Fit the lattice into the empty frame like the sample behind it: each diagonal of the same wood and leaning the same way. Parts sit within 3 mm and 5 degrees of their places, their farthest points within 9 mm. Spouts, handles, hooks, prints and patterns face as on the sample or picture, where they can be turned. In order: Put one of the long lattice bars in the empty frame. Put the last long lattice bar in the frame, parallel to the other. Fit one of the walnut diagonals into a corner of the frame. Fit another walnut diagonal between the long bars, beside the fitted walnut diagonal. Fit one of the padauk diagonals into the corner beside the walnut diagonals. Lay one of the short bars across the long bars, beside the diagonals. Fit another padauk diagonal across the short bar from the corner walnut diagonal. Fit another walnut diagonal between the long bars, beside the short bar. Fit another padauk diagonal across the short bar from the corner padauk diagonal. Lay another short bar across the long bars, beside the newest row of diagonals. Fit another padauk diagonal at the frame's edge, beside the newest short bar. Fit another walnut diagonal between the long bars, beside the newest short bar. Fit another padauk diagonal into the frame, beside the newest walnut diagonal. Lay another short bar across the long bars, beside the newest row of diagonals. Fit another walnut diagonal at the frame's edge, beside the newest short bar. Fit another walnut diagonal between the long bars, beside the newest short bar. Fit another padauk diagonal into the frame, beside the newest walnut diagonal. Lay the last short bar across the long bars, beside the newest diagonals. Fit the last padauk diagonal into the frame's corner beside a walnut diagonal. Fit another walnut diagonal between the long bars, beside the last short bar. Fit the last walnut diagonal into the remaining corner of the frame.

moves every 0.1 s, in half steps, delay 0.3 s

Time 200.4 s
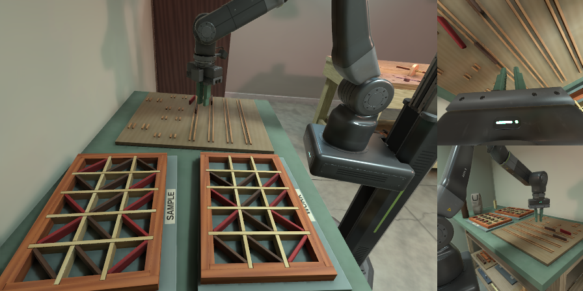C532 R494575440500600500583499444016e565459426

R474506581502470502500
R479508562500476502500
R486508541500484500500
R493506523502492500500
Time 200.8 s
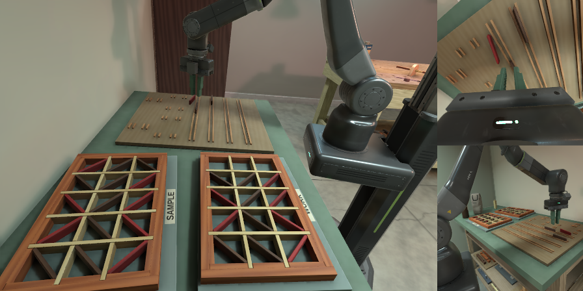C532 R487575462500600500594499465016e559464436

R500502510
hold
R500498500500500502500
hold
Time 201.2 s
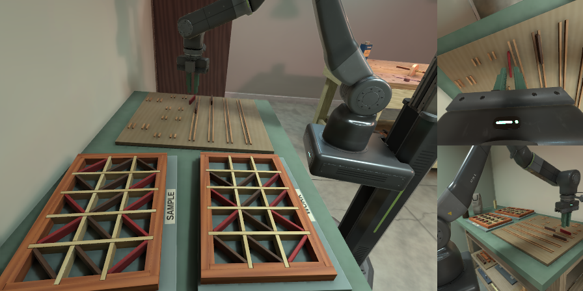C532 R483578472501600500598499478016e554468442

hold
hold
hold
R504498497
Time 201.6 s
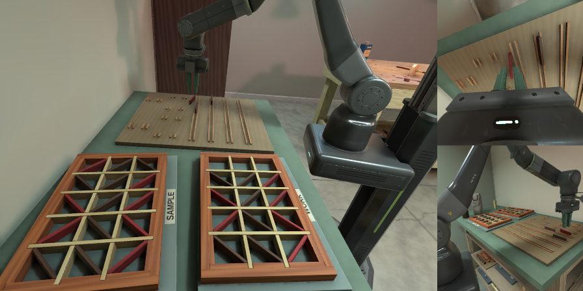C532 R483578472500600500598500478016e554468442

hold
R502498498
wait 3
R502514500
R502530500
R502534500
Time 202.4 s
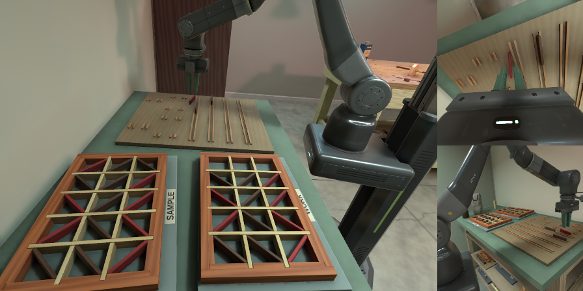C532 R483577472500600500598500478016e555468441

R502530500500502500500
R502518500
hold
hold
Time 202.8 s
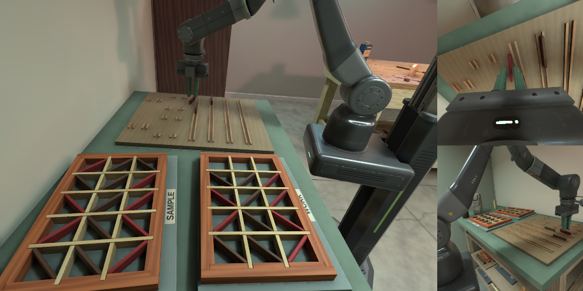C532 R483583472500600500598500478016e552470442

R502498500500500500484
hold
hold
hold
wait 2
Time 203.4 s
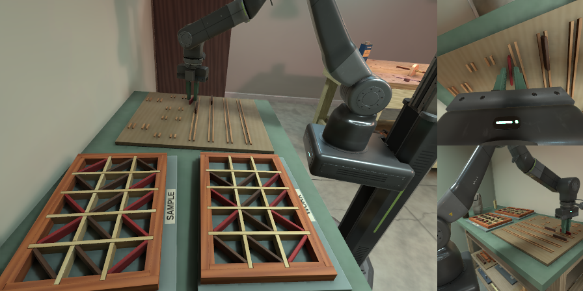C532 R483585472500600500597500477016e551471442

R502494498
R502476498
R503456495
R510454474500504500500
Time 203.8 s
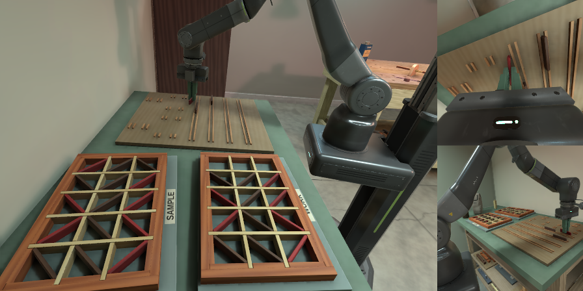C532 R483585472500600500597500477005e551471442

R516462447500508500500
R520474420502512498500
R524484403502514498500
R527492397502512500500
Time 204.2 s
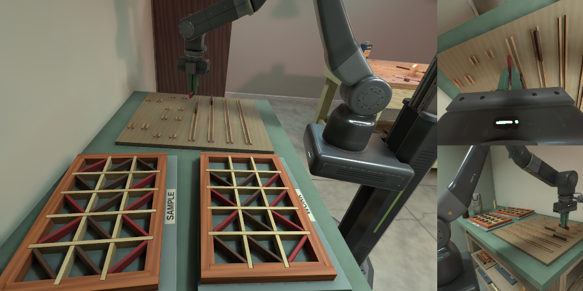C532 R484577468500600500597500475005e555467440

R529496398502512500500
R529498398502514498500
R527498399500514498500
R527498399500512500500
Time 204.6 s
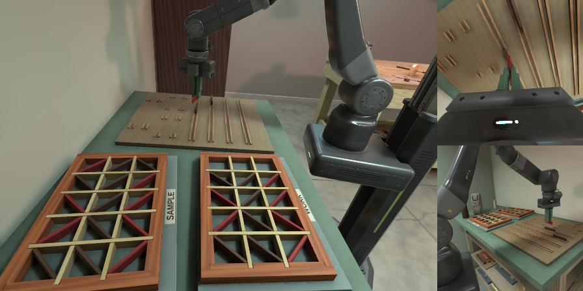C532 R490574444501600502594500465005e563460427

R529498398502512500500
R527498397502514498500
R527500399500514498500
R527500399500512500500
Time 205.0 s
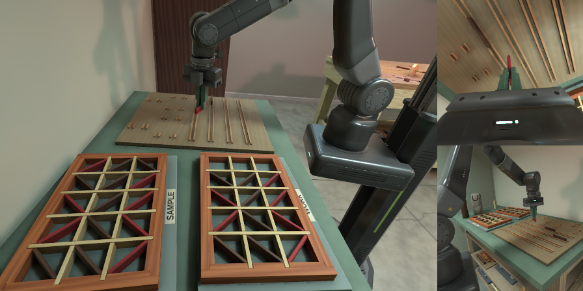C532 R495574424502600504590500457005e567458420

R529498398500512500500
R529498398500514500500
R527498401500514498500
R527500399502512498500
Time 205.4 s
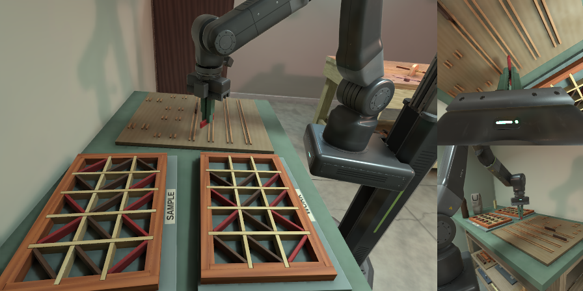C532 R501574401503600505585500448005e571458410

R527502401502512500500
R526506417500512500500
R519508436500512498500
R512508460
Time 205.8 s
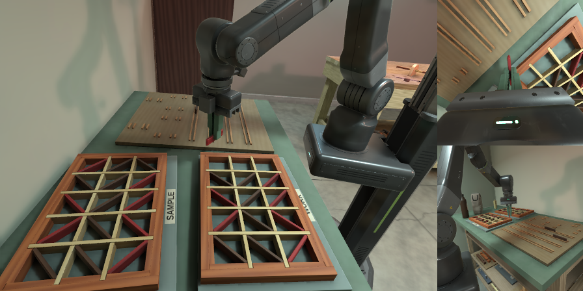C532 R507574379504600506579500439005e573459400

R509508476500504500500
R504504489
hold
hold
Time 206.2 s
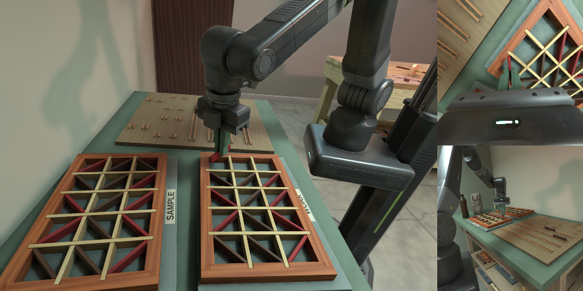C532 R510576366506600506575500434005e574461392

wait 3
R503498504
R503498506
hold
R500498502
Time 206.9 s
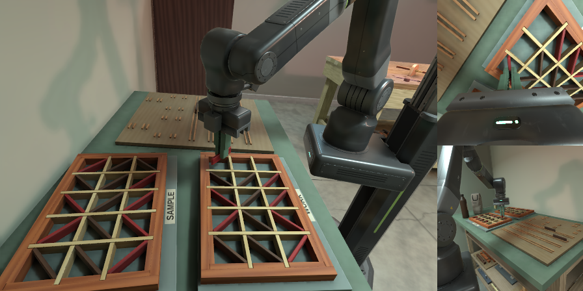C532 R510577365505600506574500433005e574461391

hold
hold
hold
hold
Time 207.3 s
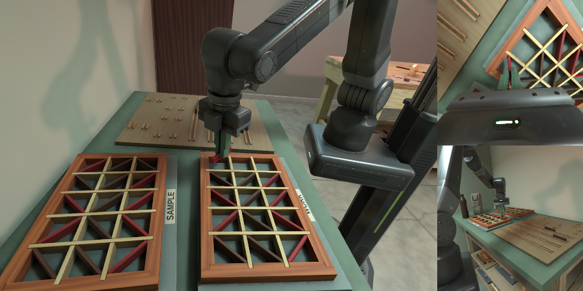C532 R510577365505600506575500433005e574461392

hold
R500512502
R498524502500498500500
R496520499
R495510497
R500506498498500502500
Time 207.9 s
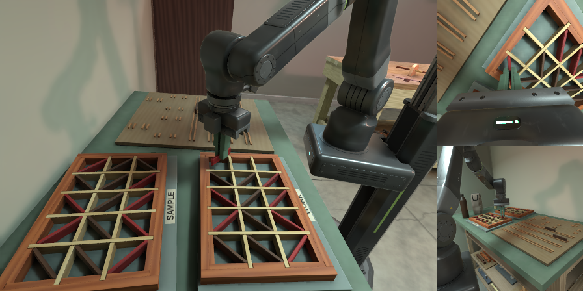C532 R510579365505600506575500433005e573462391

R502508502496500503500
R502514502493500507500
R502518502489500510500
R502516502
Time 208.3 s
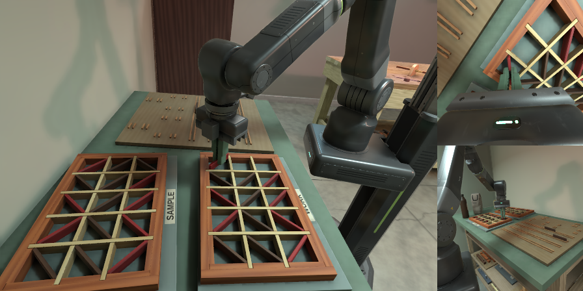C532 R509582365505600506575500434005e572463390

R502512502496500503500
R502510502
R502510502
hold
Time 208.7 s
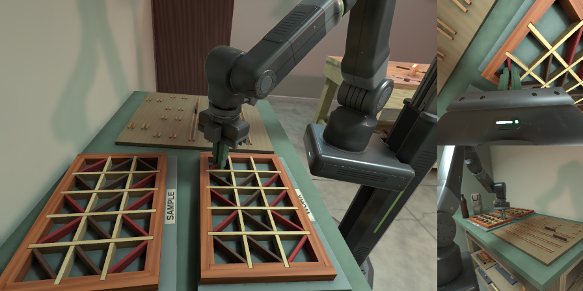C532 R509585365500600500575500434005e572463391

hold
R502506502
R502500502500500500511
hold
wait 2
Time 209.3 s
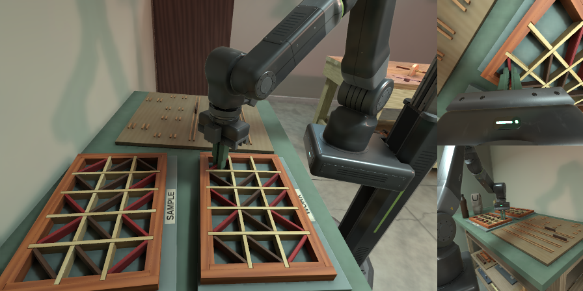C532 R509585365500600500575500434005e572463391

R502494502
R502474502
R501456506
R494456529498492500500
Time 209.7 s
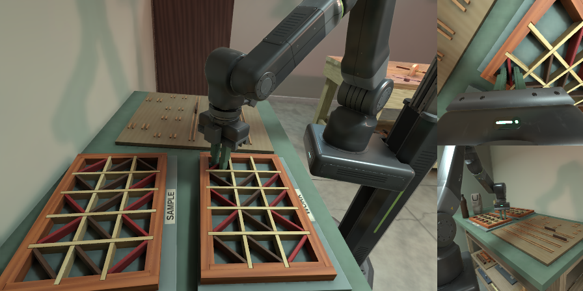C532 R510585365500600500575500434016e572463391

R488466556500484500500
R482478584500478500500
R479486600500476500500
R476492609500476500500
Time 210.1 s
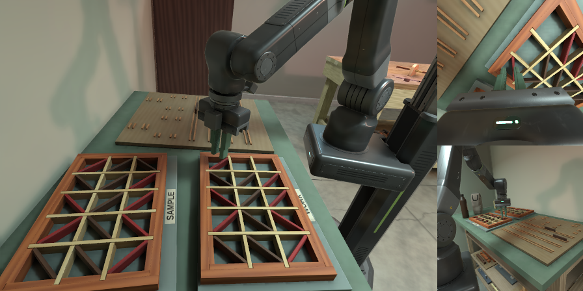C532 R509578369500600500578500437016e575460394

R476496609500476500500
R476500607502476500500
R476500607502476500500
R478498609500476502500
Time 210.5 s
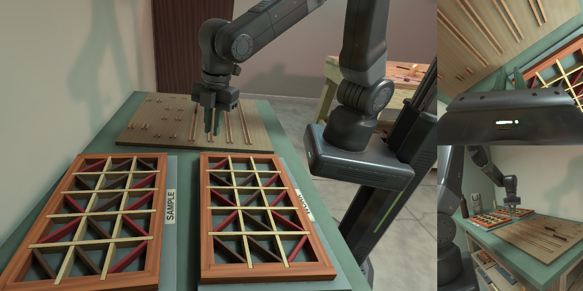C532 R503575391500600499588500452016e574457404

R478498609500476502500
R478498607502474500500
R476500607502474500500
R476500607500476502500
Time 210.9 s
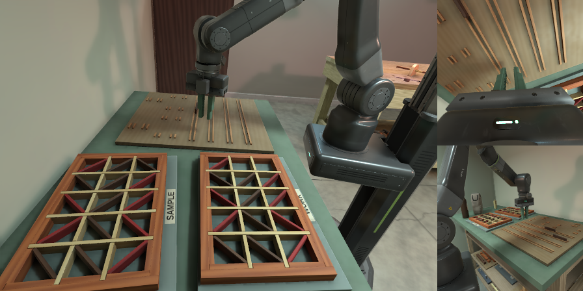C532 R498575415500600499595500469016e570457414

R480502604500476500500
R483506588502478500500
R486508569502480502500
R491508546500486502500
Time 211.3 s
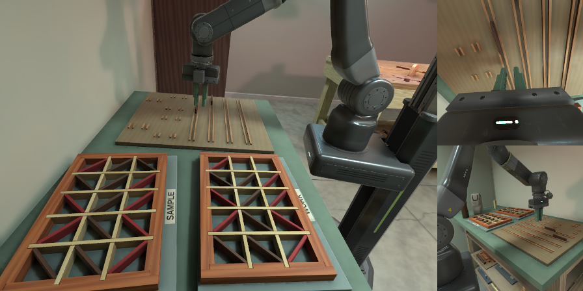C532 R492575438500600499599500488016e565459424

R494506527500494500500
R498502510
hold
hold
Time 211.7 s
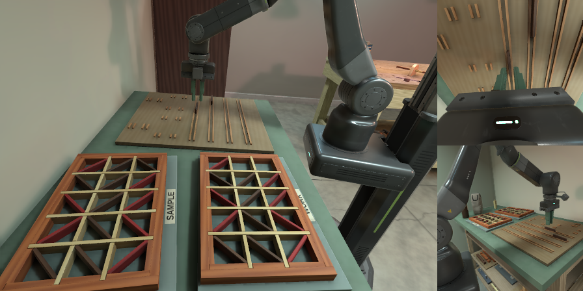C532 R489577452500600499600500501016e561462432

hold
hold
hold
R502500498
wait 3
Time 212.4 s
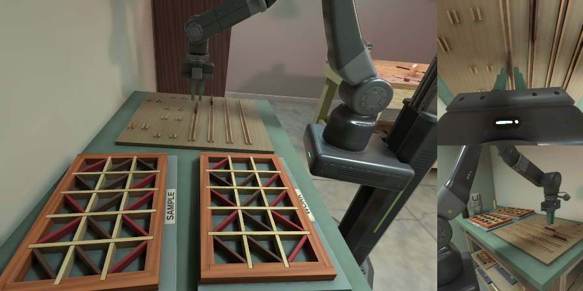C532 R489577453500600500600500501016e560463432

R504514499
R504530499
R502534498
R500528498
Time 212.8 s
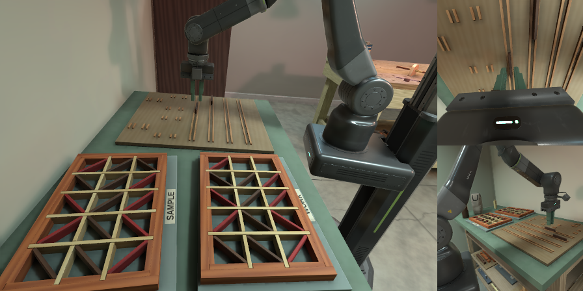C532 R489578452500600500600500501016e560463432

R502516500
hold
hold
R502498500500500502484
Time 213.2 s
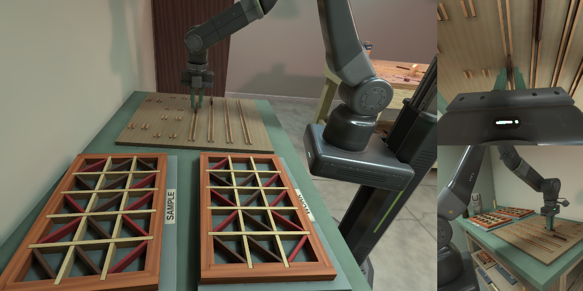C532 R489585452501600500600499501016e556465432

hold
R502498500500500500500
hold
hold
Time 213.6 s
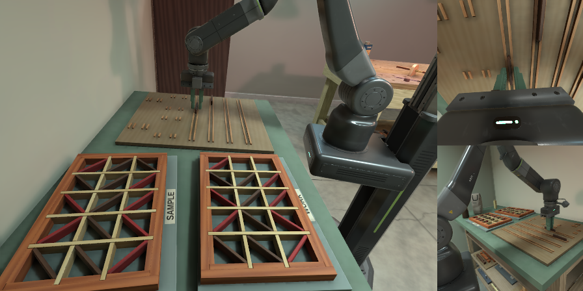C532 R489585452500600500600500501016e556465432

hold
hold
hold
R502494500
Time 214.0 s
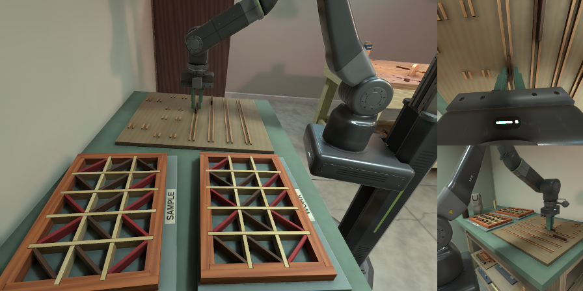C532 R489585452500600500600500501006e556465432

R502476500
R504458497500502500500
R512456476500508500500
R521462452502514500500
R530474429504518499500
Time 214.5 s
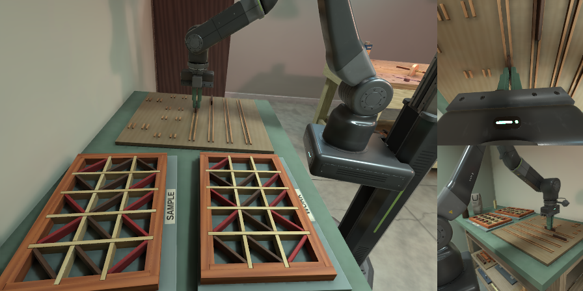C532 R489583452500600500600500501005e557465432

R535484414502520498500
R539490409502522498500
R541496409502522500500
R540498407500520500500
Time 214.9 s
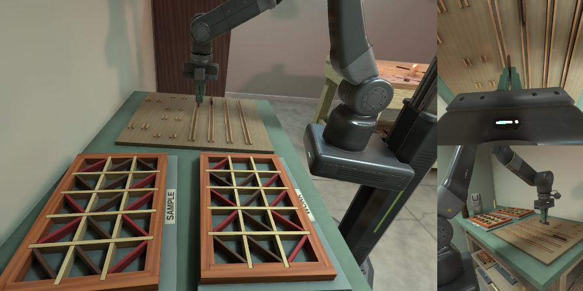C532 R493575442500600501600500491005e565459427

R538498407500520500500
R539498409502522498500
R539500409502522498500
R539498409500522500500
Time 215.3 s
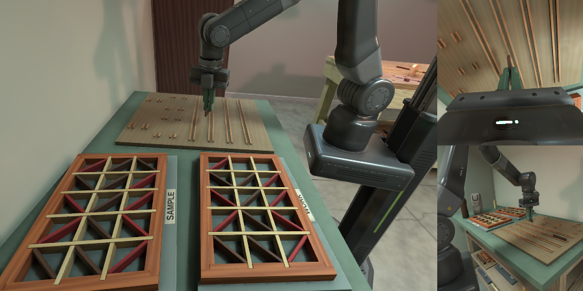C532 R501574422501600503597500475005e572456418

R541498409500522500500
R541500409502522498500
R538500407502522498500
R536500407500522500500
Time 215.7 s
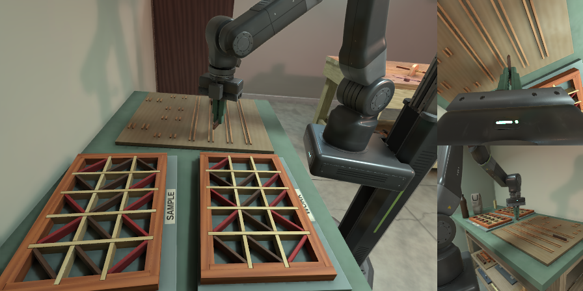C532 R509574401502600504591500459005e577454410

R537502413500520500500
R533506426502520498500
R525510441502518498500
R517508463500512500500
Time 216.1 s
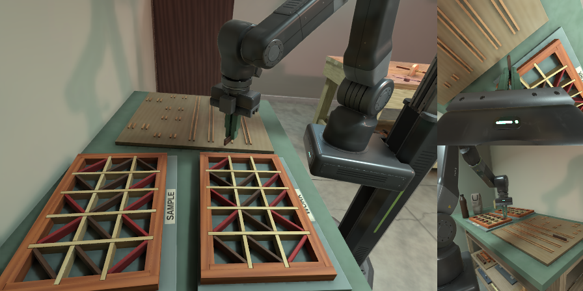C532 R518574381504600506583500445005e581454401

R511506480
R507502491498502500500
hold
hold
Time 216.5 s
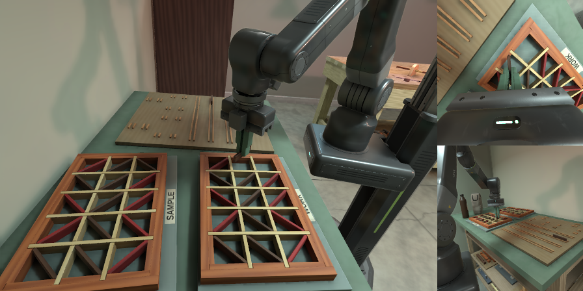C532 R523576367505600507575500434005e582456394

hold
hold
hold
R501498504
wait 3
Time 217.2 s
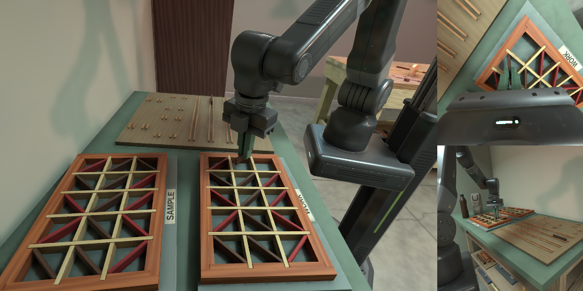C532 R524577366505600506575500434005e583456394

R500500502
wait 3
R502512502
R500524502
R498520500
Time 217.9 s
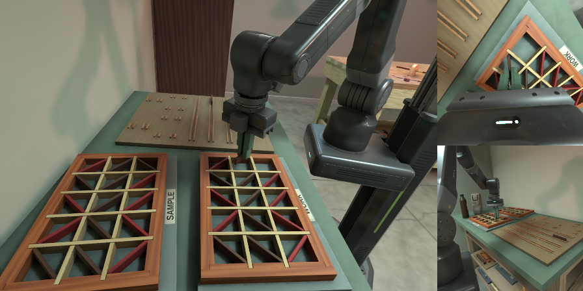C532 R524577366505600506575500434005e582456394

R498510498
R500506500
R500508500498500502500
R500514502493500507500
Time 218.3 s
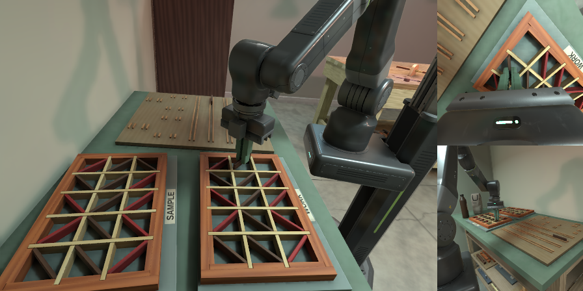C532 R523581366505600506575500434005e580458392

R500520502489500510500
R502518502493500507500
R502512502
R500508502
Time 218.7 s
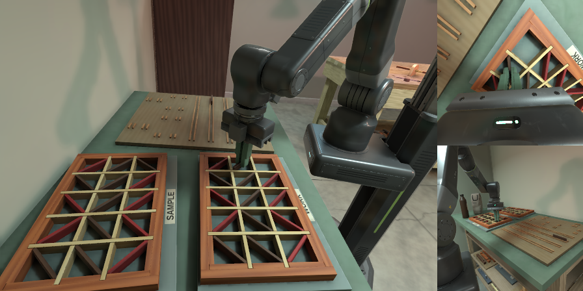C532 R523583366502600503575500434005e580458392

R500510502
hold
hold
R502506502
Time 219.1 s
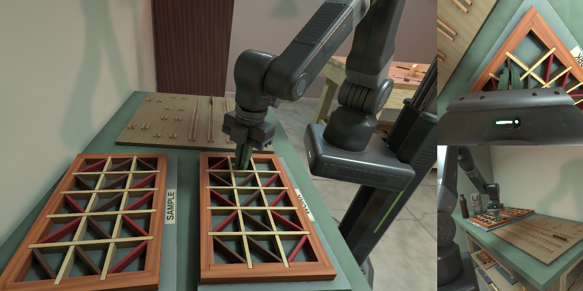C532 R523585366500600500575501434005e580458392

R502500502500500500511
hold
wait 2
R500494502
R500476502
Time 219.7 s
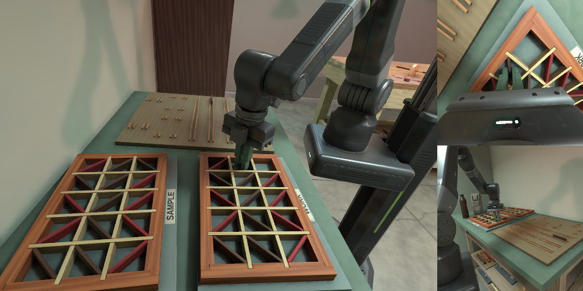C532 R523585366500600501575501434016e580458392

R501458506498498500500
R496456529500492500500
R490466556500486500500
R486478583500484500500
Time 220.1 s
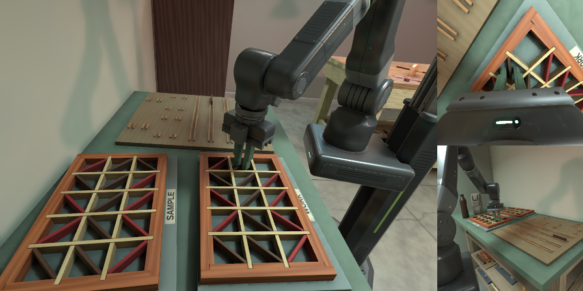C532 R523583366500600501575501434016e581457393

R483486600500482500500
R482494606500480500500
R480498606500480500500
R482498606502480500500
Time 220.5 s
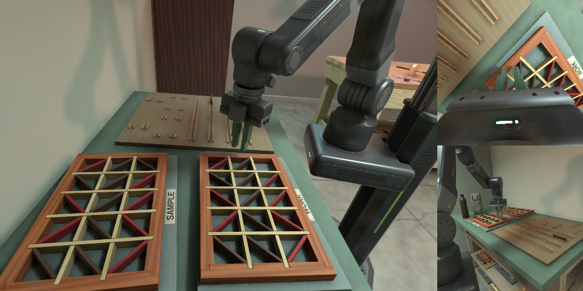C532 R521576377500600500581500441016e584453401

R482498606502480500500
R482498606500480500500
R480500606500480500500
R480500606502480502500
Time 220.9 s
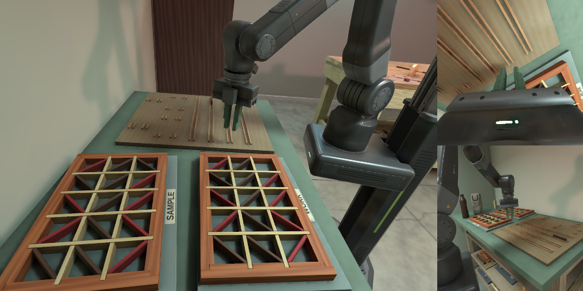C532 R517575400500600500589500454016e582452411

R480498606502480502500
R482498606502482500500
R482500606502482500500
R482500606500480500500
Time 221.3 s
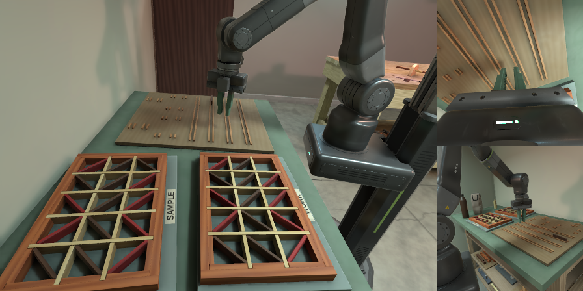C532 R512575424500600499595500468016e579452420

R482500604500480502500
R482502604502480502500
R483502602502480500500
R485506587502482500500
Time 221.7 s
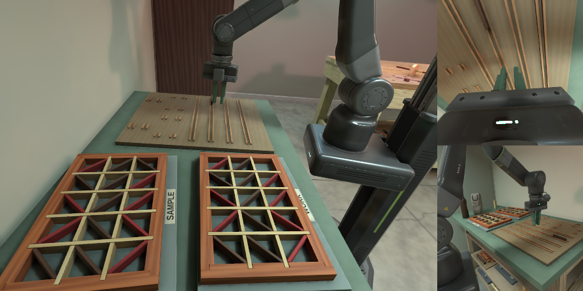C532 R507575450500600499599500484016e573455432

R488508567500484502500
R493506544500490500500
R498506527502494500500
R500504510
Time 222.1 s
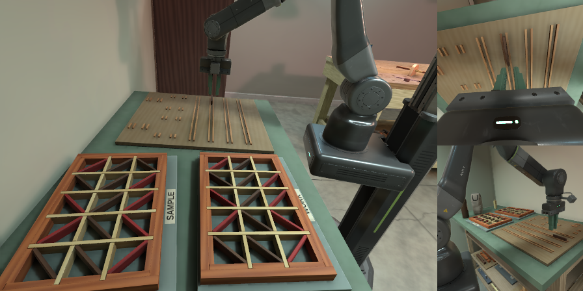C532 R504576469500600500600500497016e568458439

hold
hold
R502498500
hold
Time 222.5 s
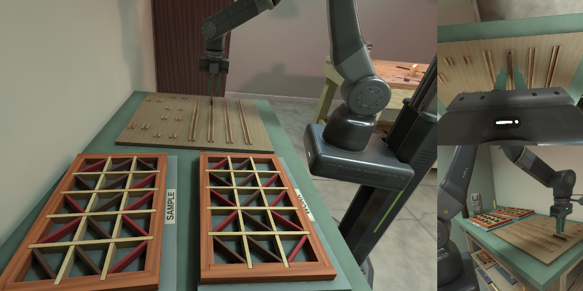C532 R502578476500600500600500503016e566460443

hold
R502498498
hold
hold
R502500498
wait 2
R504514499500502500500
R504528501
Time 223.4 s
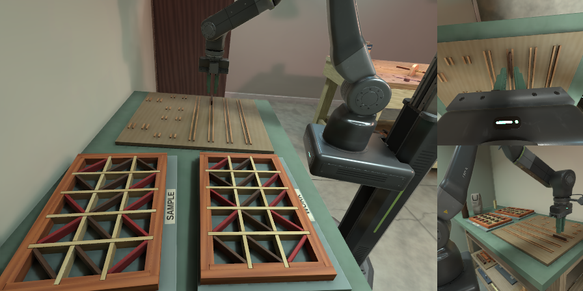C532 R502578476500600500600500503016e566460443

R504534501500502500500
R502530500
R502516500
hold
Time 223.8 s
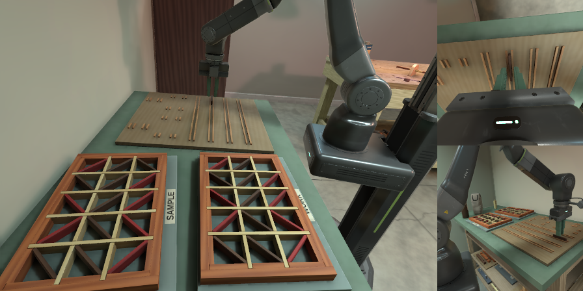C532 R503582476500600500600500502016e564461443

hold
R502498500500500500484
hold
hold
hold
